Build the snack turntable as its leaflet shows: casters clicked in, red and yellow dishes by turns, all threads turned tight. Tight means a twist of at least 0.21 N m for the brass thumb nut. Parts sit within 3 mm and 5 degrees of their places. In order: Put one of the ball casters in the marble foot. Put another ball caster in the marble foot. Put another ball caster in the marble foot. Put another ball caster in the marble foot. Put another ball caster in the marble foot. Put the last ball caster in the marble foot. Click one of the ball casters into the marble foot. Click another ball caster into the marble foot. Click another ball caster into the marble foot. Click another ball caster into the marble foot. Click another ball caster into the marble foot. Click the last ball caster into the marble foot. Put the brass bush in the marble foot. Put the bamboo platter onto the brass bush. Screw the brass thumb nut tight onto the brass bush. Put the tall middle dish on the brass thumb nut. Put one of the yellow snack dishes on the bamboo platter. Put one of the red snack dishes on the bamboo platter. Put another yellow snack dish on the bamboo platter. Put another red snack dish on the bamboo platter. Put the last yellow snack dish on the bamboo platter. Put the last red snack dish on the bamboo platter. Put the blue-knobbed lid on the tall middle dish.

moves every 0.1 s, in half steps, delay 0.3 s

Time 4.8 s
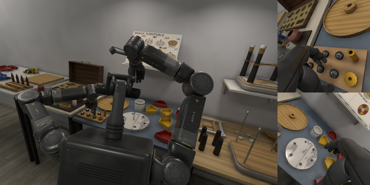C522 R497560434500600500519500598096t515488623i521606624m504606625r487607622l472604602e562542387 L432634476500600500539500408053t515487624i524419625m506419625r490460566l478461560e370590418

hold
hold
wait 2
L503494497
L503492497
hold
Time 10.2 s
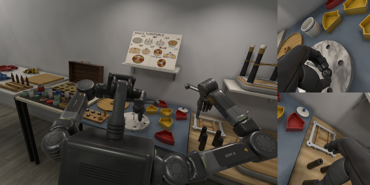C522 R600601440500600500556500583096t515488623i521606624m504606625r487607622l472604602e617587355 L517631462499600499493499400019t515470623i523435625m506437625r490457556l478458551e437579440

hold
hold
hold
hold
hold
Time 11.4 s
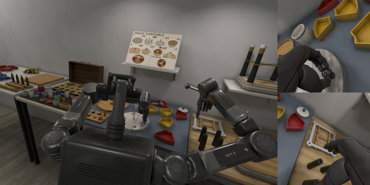C522 R600600440500600500556500583096t515488623i521606624m504606625r487607622l472604602e617586355 L522634467500600500489500401019t515470623i523435625m506437625r490457556l478458551e439581441

L500506494
L500514492
L500516494
L499516498
L498510500t499487497i499506498
L498506500
hold
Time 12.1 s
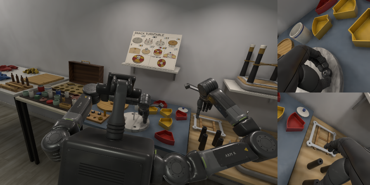C522 R600600440500600500556500583096t515488623i521606624m504606625r487607622l472604602e617586355 L522637466500600500489500401019t515470623i523435625m506437625r490457556l478458551e439583441

hold
hold
Lt501489497i500504499m500507498
L497500497t500496499i500501500m500503499
Lt500501500i500499500m500499500
Li500499500
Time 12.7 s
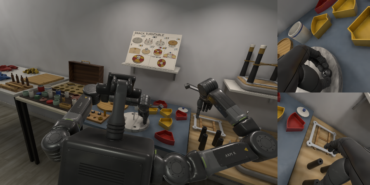C522 R600600440500600500556500583096t515488623i521606624m504606625r487607622l472604602e617586355 L522638466500600500489500401019t514470624i523436624m506437625r490457556l478458551e439583441

Lt500502500i500498500m500498500
L499494498t500502500i500498500m500498500
L498474500t500506500i500495500m500494500r500500501l500500501
L496448499t501511500i500488501m500488500r500500503l500501504
L479426503500496500500t501514500i500486501m500486500r500501503l500501503e486464490
L455420507500490500500t501510500r500502507l501502505e472458489
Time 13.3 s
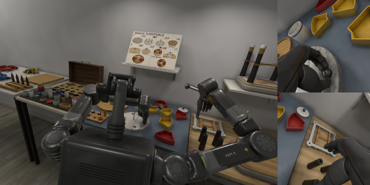C522 R600600440500600500556500583096t515488623i521606624m504606625r487607622l472604602e617586355 L522638466500600500489500401025t514473624i523433624m506433625r490457556l478458551e439583441

L420432513500484500500i500496500m501495500r500501504l500500503e440464491
L392452519500482500500r500500504l500500503e415480495
L375472521500482500500r500500502l501500502e398492495
L371486522500484500500r500500502l501500501e395500491
L371494520500484500500r500500502l501500501
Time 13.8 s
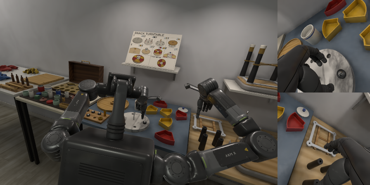C522 R600600439500600500556500583096t515488623i521606624m504606625r487607622l472604602e617586355 L513623467500600500496500400053t515487624i523419625m506419625r490459563l478460557e429575439

L371502520500482502500r500500502l500500501
L371506520500482502500r500501501
L373510520500482502500r500501501l500501501e404516470
L371514520500482500500
L371516520500482500500
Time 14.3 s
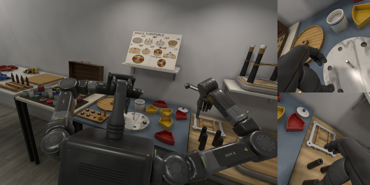C522 R600600440500600500556500583096t515488623i521606624m504606625r487607622l472604602e617587355 L483621473500600500510500401054t515488624i523419625m507419625r490459566l478460559e403577436

L371518520500484500500l501500500
L374520518500484502500e418530457
L372522518500482502500e422530450
L376524517501482502500e428530449
L380526518502484500500e436534449
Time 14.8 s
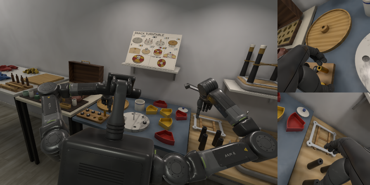C522 R600600440500600500556500583096t515488623i521606624m504606625r487607622l472604602e617587355 L453625478500600500524500403054t515488624i523419625m507419625r490460566l479461559e381584426

L389528514500484500500e444532451
L413526509500488500500
L441522504500490500500
L469514501
hold
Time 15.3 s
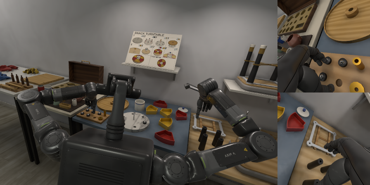C522 R600600440500600500556500583096t515488623i521606624m504606625r487607622l472604602e617587355 L425632482500600500537500407054t515488624i523419625m507419625r490460566l479461559e366591414

hold
hold
hold
hold
L502498499
